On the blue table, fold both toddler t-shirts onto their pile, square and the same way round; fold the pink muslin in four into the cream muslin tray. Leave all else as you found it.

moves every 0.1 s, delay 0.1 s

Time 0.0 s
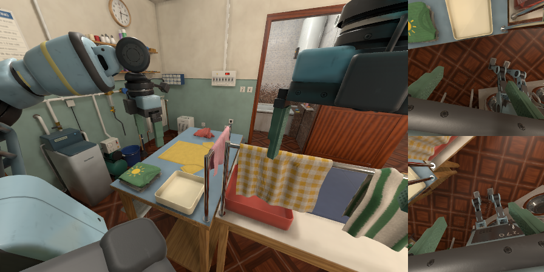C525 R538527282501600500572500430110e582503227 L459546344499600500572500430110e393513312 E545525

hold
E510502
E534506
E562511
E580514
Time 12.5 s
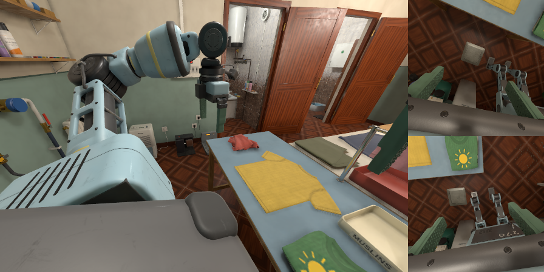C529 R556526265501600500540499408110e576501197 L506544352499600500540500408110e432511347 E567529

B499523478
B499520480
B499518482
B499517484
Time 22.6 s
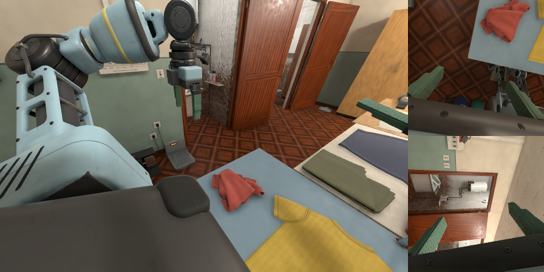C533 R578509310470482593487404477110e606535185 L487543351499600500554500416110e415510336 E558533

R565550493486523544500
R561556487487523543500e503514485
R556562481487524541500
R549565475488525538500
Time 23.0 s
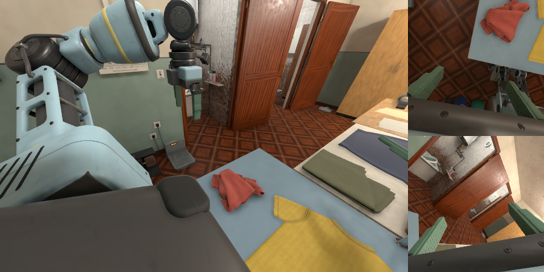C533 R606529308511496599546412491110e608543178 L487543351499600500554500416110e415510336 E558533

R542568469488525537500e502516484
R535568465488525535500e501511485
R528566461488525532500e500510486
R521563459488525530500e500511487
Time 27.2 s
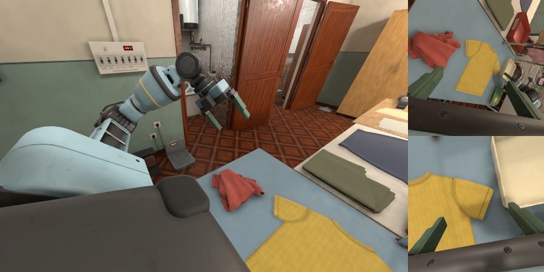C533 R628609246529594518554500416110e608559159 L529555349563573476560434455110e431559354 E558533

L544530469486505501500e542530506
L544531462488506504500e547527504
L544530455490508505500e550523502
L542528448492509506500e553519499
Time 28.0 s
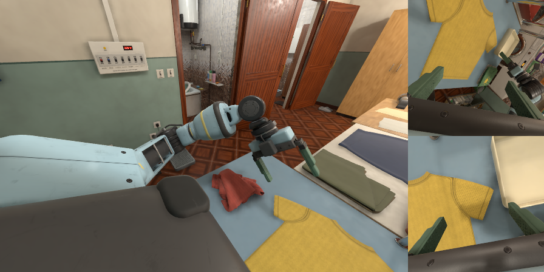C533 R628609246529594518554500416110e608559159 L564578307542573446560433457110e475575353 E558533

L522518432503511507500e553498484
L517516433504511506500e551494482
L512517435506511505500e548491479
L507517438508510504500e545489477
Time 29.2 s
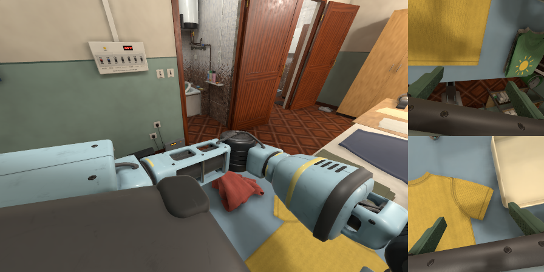C533 R628609246529594518554500416110e608559159 L570601242509595470545469416110e526560323 E558533

L494514483509505499500e514489481
L495512487508504499500e511490483
L495511490507503499500e509491485
L496510492505502499500e507493488
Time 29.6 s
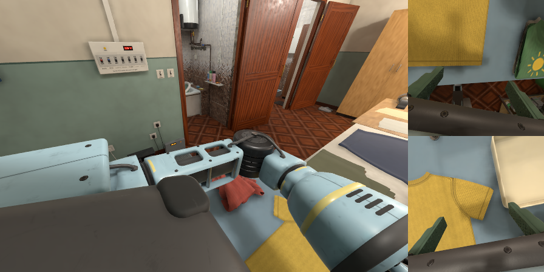C533 R628609246529594518554500416110e608559159 L568606236509598480540478411110e530556317 E558533

L497507494504502500500e505495492
L498504497503501500500e504496494
hold
hold
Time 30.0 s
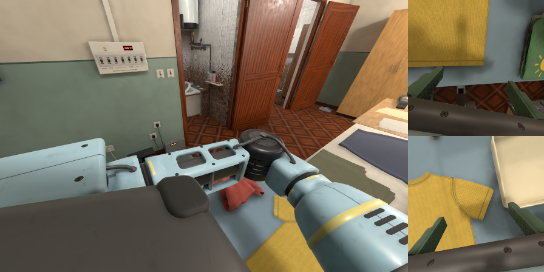C533 R628609246529594518554500416110e607559159 L567609234509599485538483409110e533553313 E558533

hold
hold
hold
E490506
E465518
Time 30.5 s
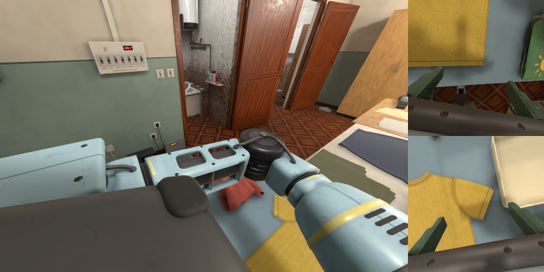C533 R628609246529594518554500416110e608559159 L567609234509598485538483409110e533553313 E558533

E431535
E398552
E373565
E360572
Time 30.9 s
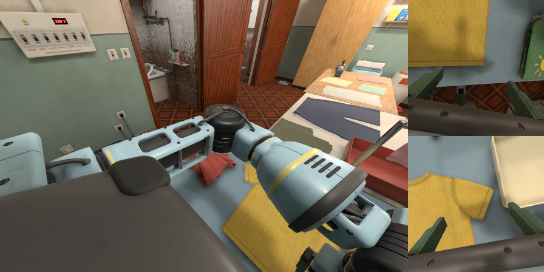C544 R613605292520594528581500441110e625555204 L561605259514598490568483429110e500549320 E537544

E362571
E378562
E407547
E443529
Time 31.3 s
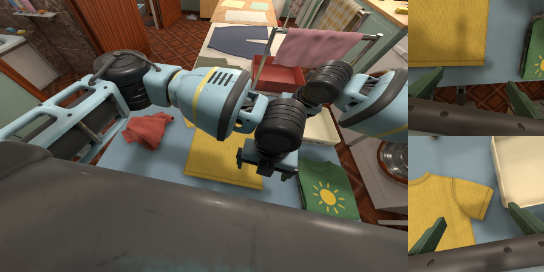C560 R564600345503594534600500491110e621550276 L537600290517598498595483474110e454544310 E506560

hold
hold
hold
hold
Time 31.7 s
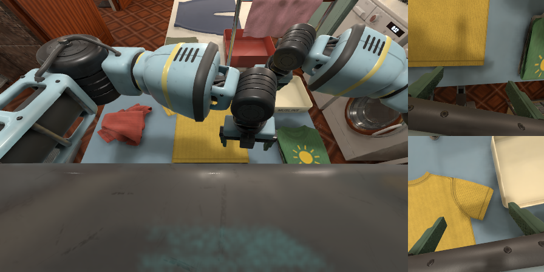C563 R553599351500594534600500501110e616549288 L531599294517598500597483484110e446543306 E500563

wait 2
R502503502500500500492 L504505500500499501490
R503507505500500500475 L508511499500497503471
R505513508 L511518498500495505500
R505517509500500500481 L513522498499494506467
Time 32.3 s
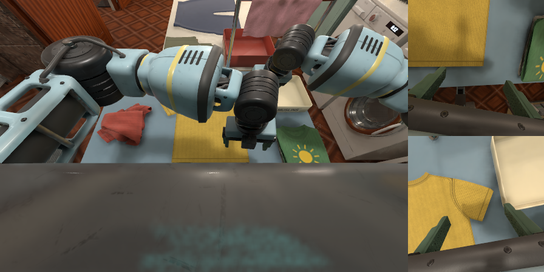C563 R554601353500594534600500501085e616550288 L534602294514599500598486487087e452545306 E500563

R504520508 L512524499499493507500
R503522506500500500483 L509524499500493507477
R502523505 L506524499500494507500
R502525503500500500493 L504525499499495506490
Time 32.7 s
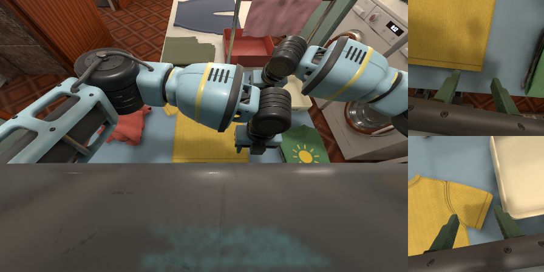C563 R556610356500594534600500501054e615555288 L538612293504600500600496496044e461550303 E500563

R501527501 L502525500500496503500
R500528500e497509499 L501524500500498501496e504510497
R500524500 L500520500500500500500e502507498
R500518500 L500515500
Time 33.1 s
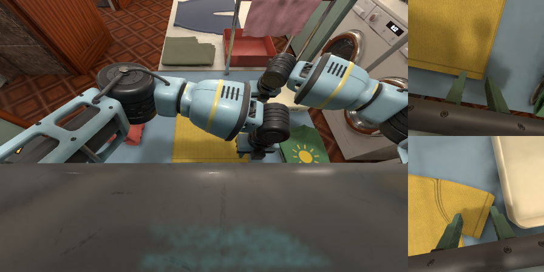C563 R556620356500594534600500501048e614558288 L539622293499600500600501501034e464554301 E500563

R499511499 L500508500
R500503500500500501497
hold
hold
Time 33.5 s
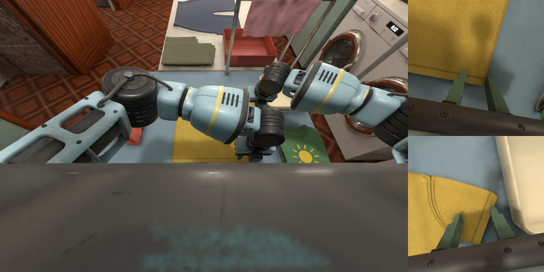C563 R557625356499594534600500501045e613560288 L539626293500600500600500501034e464555301 E500563

hold
hold
R500501500 L500502500
R500504500 L500504501
R500507501 L499507501
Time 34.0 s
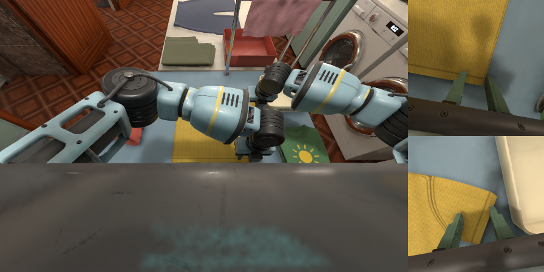C563 R557626356499594534600500501045e613561288 L539626293500600500600500501034e464556301 E500563

R500508501 L499508500
R499506501 L499508500
R500506500 L499505500
L499504500
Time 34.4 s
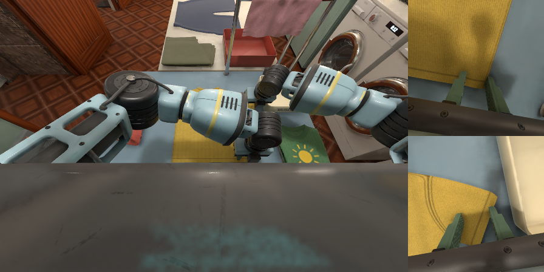C563 R556627357500594535600500501046e613562288 L538629294500600500600500501033e464557301 E500563

R500506500
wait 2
R499506500500500500490 L499504501500500500493
R497505500500500500490 L498504501500500499490
R496504500499500500490 L497503501
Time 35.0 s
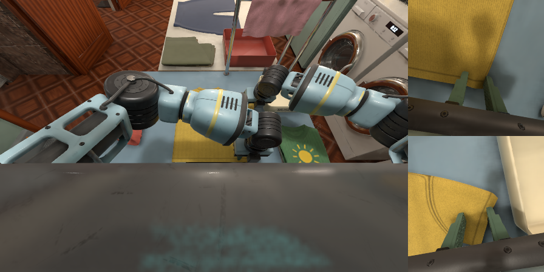C563 R556627357500594535600499501036e612562288 L538629294500600500600500501023e464557301 E500563

R496504500499500501490 L497503501500500500490
R496503500499500501493 L497503501
R496503499500500500490 L498502500500500500493
R496503500500500500500 L497502500500500499493
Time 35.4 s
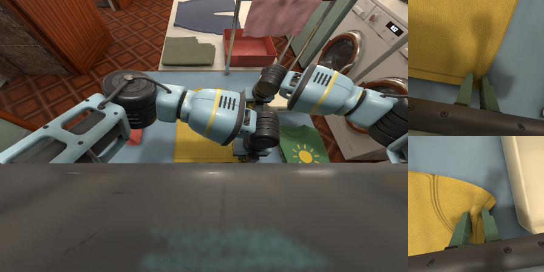C563 R554627357500594535600500501016e611562289 L537628293499600500600501501005e463557301 E500563

R496503500500500500492 L497502500
R495503500499500501492 L497502500
R496503499499500500495 L497502500
R496503499 L497502501
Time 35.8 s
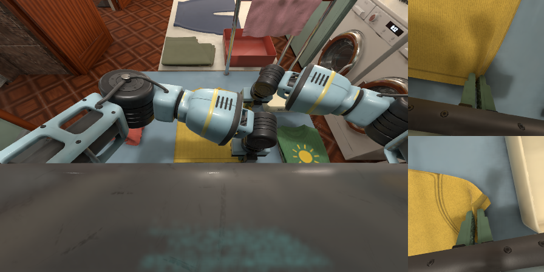C563 R553627357500594534600500501003e610562289 L536628293501600501600499500005e462557302 E500563

R496503499500500500500 L497502501
hold
R499503500 L498502500
hold
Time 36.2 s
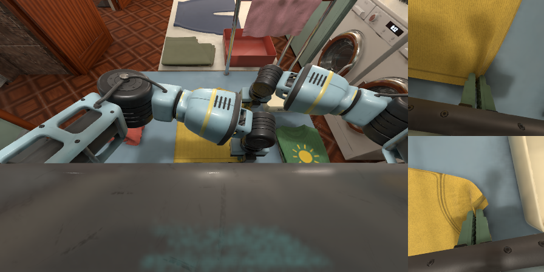C563 R552627357500594535600500501003e610562290 L535628293501600500600499500005e461557302 E500563

hold
hold
R498498500 L499499500
R497492500 L499496500499500498500
R494484500 L499491501499500496500
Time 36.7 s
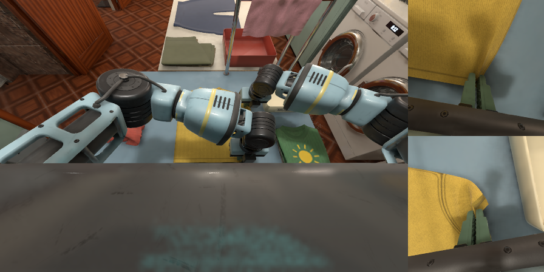C563 R551626357500594534600500501003e610562290 L535628293501600500600499501005e461557302 E500563

R492479500 L498487500500500495500
R490480500e495489506 L497488500500500495500
R488484500500500499500 L497491500500500494500
R486486500500500497500 L497494500500500493500
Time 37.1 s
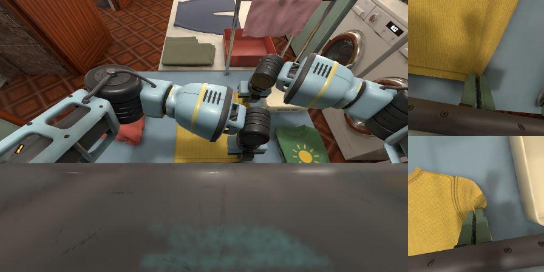C563 R547618357500594535600499501003e608558292 L534623294509600500600491501005e454556304 E500563

R484488499500500495500 L496496500500500492500
R482488500500500494500 L495496500500500492500e480500503
R480490500500500494500 L494496500500500492500e478499503
R479492500500500494500 L494497500499500491500
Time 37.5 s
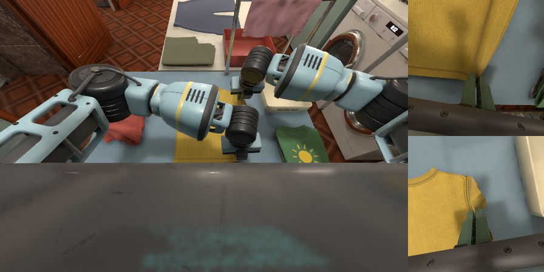C563 R539613357507594534600492501003e600556297 L532621293521598500598479500005e446556305 E500563

R479493500500500494500 L494497500499500491500
R479495500500500494500 L493498500500500491500
R479497500500500493500 L494499500500500492500
R479500499500500492500 L494500500500500492500
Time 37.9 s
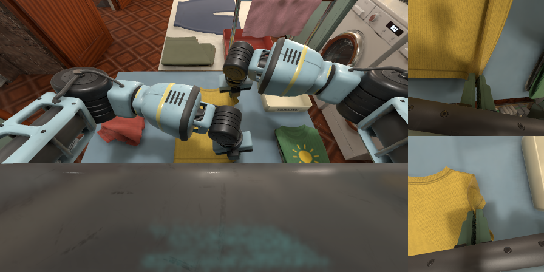C563 R530610357516593534598483501003e589555302 L529621293534594500594466501005e436558305 E500563

R479502499500500492500e469496509 L494500500500500491500
R479505500500500492500 L494501500500500491500
R480506500500500491500 L494501500500500491500
R481508500501500491500 L495502500500500491500
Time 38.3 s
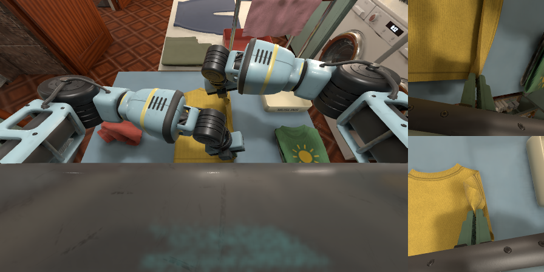C563 R521612357527590534596471501003e575554305 L527621293546589500589454500005e426562303 E500563

R482509499501500491500 L495502500500500491500
R483510499500499492500 L495503500500500491500
R484512500500499492500 L494503499500500491500e479508492
R486515500500500492500 L494504500500500490500
